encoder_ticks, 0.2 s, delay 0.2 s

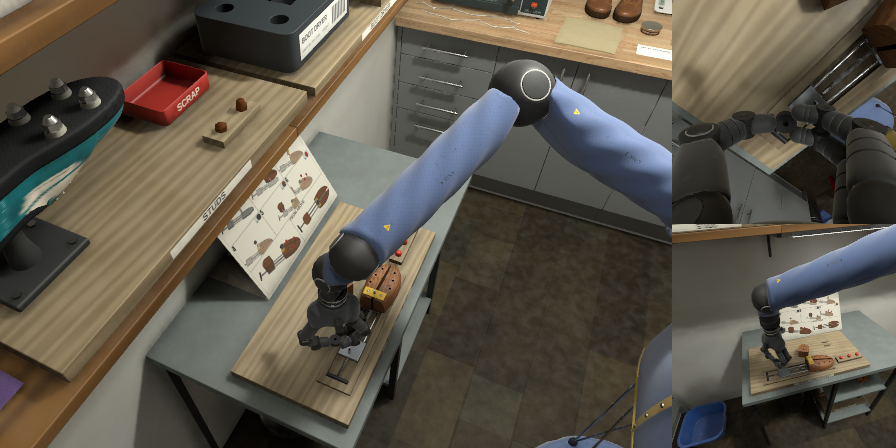R joints 119 2 -122 85 -61 30 -46, 811 132 87, 1 1 -100, -77 -64 -1, 16, tips 0 -21 158, 15 18 160, -15 18 160. Torso joints 552. Base. Camera 537 658 1150, 29 -60 -74, -91 -41 -3
3398,2065,659,3014,1355,2393,1520,16,0,-21,158,15,18,160,-15,18,160,552,0,0,2048

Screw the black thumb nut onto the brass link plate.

3467,2100,577,3096,1452,2420,1113,1,0,-17,156,15,15,159,-15,14,158,553,0,0,2048
